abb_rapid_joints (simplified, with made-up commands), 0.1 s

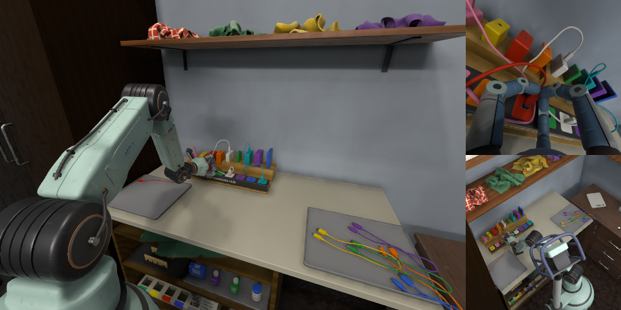R joints -16 55 98 29 -58 66, 714 104 86, 96 -15 -23, -10 -97 21, 4, tips 0 -14 132, 0 2 132, -11 7 132. Torso joints 309. Base. Camera -144 -360 551, 85 35 -40, 38 -93 0
MoveAbsJ [-15.8,54.9,98.5,28.8,-58.0,65.8], v10, fine, tool0;
g_MoveTo 3.6;
Set_thumb [0.0,-14.1,132.4];
Set_index [0.2,1.7,132.5];
Set_middle [-11.5,7.0,131.6];
Set_torso [308.9];
Set_base [0.0,0.0,0.0];

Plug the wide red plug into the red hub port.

MoveAbsJ [-15.8,55.4,98.3,28.8,-58.3,65.9], v20, fine, tool0;
g_MoveTo 0.4;
Set_thumb [0.0,-11.0,131.0];
Set_index [-3.5,-1.6,128.9];
Set_middle [-8.0,4.7,129.4];
Set_base [0.0,-0.1,0.0];
